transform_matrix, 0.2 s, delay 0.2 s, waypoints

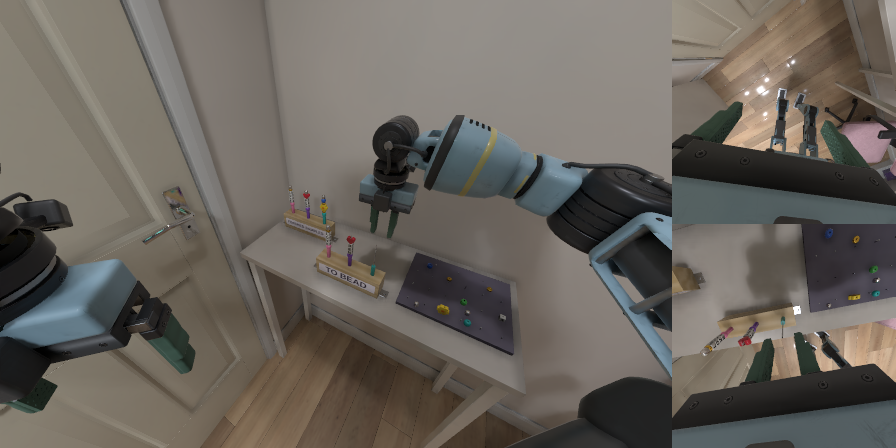R 570 -234 1013, 1 0 -100, -68 -73 0, 30. L 329 160 1097, 0 0 -100, 0 -100 0, 110. Base. Camera 193 -22 1338, 78 -20 -60, -25 -97 0
right matrix: 0.733 -0.680 0.007 0.570 -0.680 -0.733 -0.002 -0.234 0.007 -0.003 -1.000 1.013; gripper: 0.030
left matrix: 1.000 0.001 0.000 0.329 0.001 -1.000 -0.001 0.160 0.000 0.001 -1.000 1.097; gripper: 0.110
base: 0.000 0.000 0.000

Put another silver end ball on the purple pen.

right matrix: 0.736 -0.677 0.002 0.511 -0.677 -0.736 0.003 -0.302 -0.001 -0.004 -1.000 0.963
left matrix: 1.000 0.001 0.000 0.329 0.001 -1.000 0.000 0.160 0.000 0.000 -1.000 1.097
